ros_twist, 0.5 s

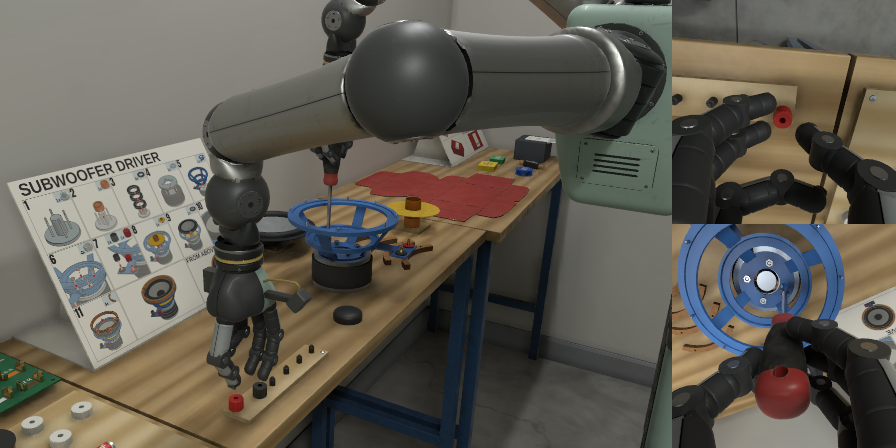R 543 22 1118, 8 -3 -100, 41 91 0, 26, tips 0 -23 145, 23 11 148, 0 21 145, -23 10 148. L 431 465 922, -1 0 -100, 1 100 0, 18, tips 0 18 145, 23 -15 147, 0 -17 146, -23 20 108. Base. Camera -15 1076 1380, 43 -84 -32, -88 -47 3

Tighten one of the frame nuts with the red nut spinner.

right_twist: {linear: {x: 0.006, y: -0.002, z: 0.001}, angular: {x: 0.00, y: 0.00, z: 2.09}}
right_gripper: {position: 0.011}
right_thumb: {thumb_x: 0.000, thumb_y: 0.000, thumb_z: 0.000}
right_index: {index_x: 0.000, index_y: 0.000, index_z: 0.000}
right_middle: {middle_x: 0.000, middle_y: 0.000, middle_z: 0.000}
right_ring: {ring_x: 0.000, ring_y: 0.000, ring_z: 0.000}
left_twist: {linear: {x: 0.000, y: 0.000, z: 0.000}, angular: {x: 0.00, y: 0.00, z: 0.00}}
left_gripper: {position: 0.018}
left_thumb: {thumb_x: 0.000, thumb_y: 0.000, thumb_z: 0.000}
left_index: {index_x: 0.000, index_y: 0.000, index_z: 0.000}
left_middle: {middle_x: 0.000, middle_y: 0.000, middle_z: 0.000}
left_ring: {ring_x: 0.000, ring_y: 0.000, ring_z: 0.000}
cmd_vel: {linear: {x: 0.000, y: 0.000}, angular: {z: 0.000}}
